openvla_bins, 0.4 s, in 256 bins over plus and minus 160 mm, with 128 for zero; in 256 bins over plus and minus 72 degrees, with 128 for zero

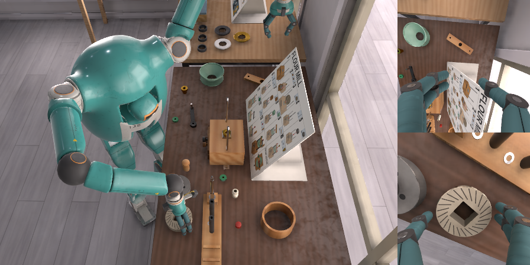R -75 311 1282, 4 61 79, 49 68 -55, 115, tips 0 -67 145, 12 66 146, -12 65 146. L 324 -408 1412, 5 62 78, 100 -2 -4, 54, tips 0 36 145, 12 -35 146, -12 -35 147. Base. Camera 1221, -3 -62 -79

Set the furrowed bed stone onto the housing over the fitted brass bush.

128 130 131 128 128 128 225 128 132 128 128 125 128 128 124 128 128 128 128 128 128 128 110 128 128 128 128 128 128 128 128 128 128 128 128
